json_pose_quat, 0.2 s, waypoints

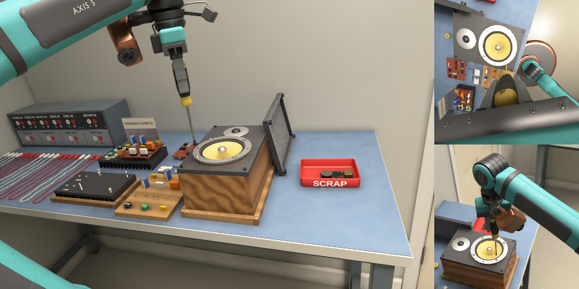R 346 -107 335, 0 0 -100, -89 -46 0, 33. Camera -232 -413 476, 84 36 -42, 33 -93 -15
{"arm": {"position": [0.346, -0.107, 0.335], "rotation": [0.001, 0.854, -0.521, 0.002], "gripper": 0.033}}

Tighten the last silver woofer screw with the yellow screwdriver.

{"arm": {"position": [0.347, -0.107, 0.334], "rotation": [0.000, 0.854, -0.520, 0.002], "gripper": 0.023}}
